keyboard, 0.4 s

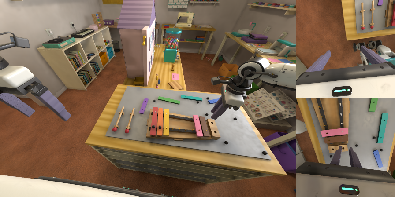R 342 426 294, 0 100 0, 39 0 92, 30. L -340 276 190, 0 100 0, 99 0 -13, 128. Base. Head 8 47. Camera 534, 0 73 69, 100 0 0

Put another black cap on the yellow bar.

R> d96 f1 w14
